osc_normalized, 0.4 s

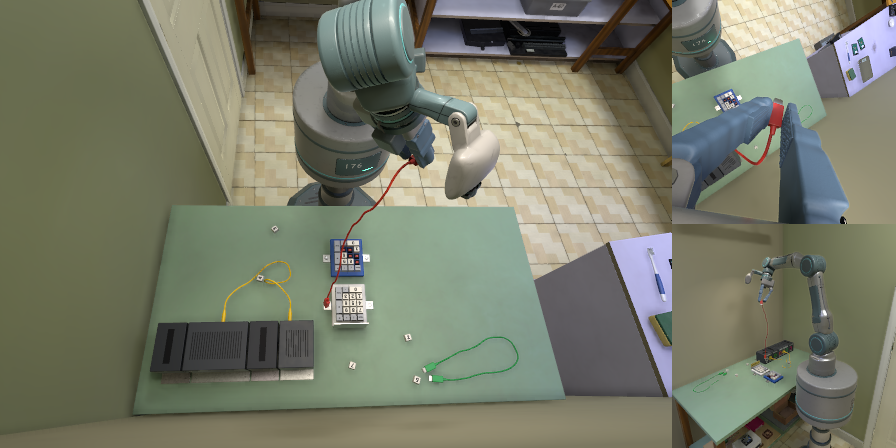R 479 -49 593, -2 50 -87, 79 54 29, 15. Base. Camera 762 -290 1039, -40 16 -90, 25 97 6

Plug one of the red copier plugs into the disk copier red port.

[-0.057, -0.592, 0.069, 0.032, -0.078, -0.389, 1.00, 0.000, 0.000, 0.000]
